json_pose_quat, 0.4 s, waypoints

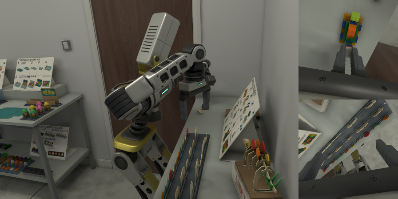R 340 -259 298, 0 0 -100, -41 -91 0, 110. L 193 497 82, 0 0 -100, -99 -17 0, 12. Base. Camera 567 -1038 651, -44 83 -34, 90 43 -10
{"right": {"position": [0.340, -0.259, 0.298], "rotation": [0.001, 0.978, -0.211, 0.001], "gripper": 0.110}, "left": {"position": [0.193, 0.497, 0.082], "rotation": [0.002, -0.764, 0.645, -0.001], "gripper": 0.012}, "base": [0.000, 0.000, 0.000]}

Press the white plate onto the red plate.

{"left": {"position": [0.193, 0.497, 0.085], "rotation": [0.000, -0.765, 0.644, 0.002], "gripper": 0.000}, "base": [-0.001, 0.000, 0.000]}
